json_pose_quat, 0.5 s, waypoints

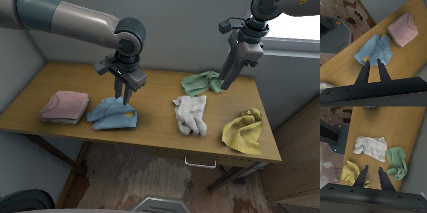R 566 -168 1017, 0 9 -100, 100 9 1, 39. L 490 197 960, 2 27 -96, 49 83 25, 29. Base. Head 7 53. Camera 130 9 1412, 60 7 -80, 12 -99 0
{"right": {"position": [0.566, -0.168, 1.017], "rotation": [0.033, -0.673, -0.738, -0.033], "gripper": 0.039}, "left": {"position": [0.490, 0.197, 0.960], "rotation": [0.024, -0.254, -0.957, -0.137], "gripper": 0.029}, "base": [0.000, 0.000, 0.000], "head": [0.122, 0.920]}

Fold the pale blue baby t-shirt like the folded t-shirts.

{"left": {"position": [0.490, 0.264, 0.970], "rotation": [0.029, -0.467, -0.882, -0.060]}, "head": [0.120, 0.919]}
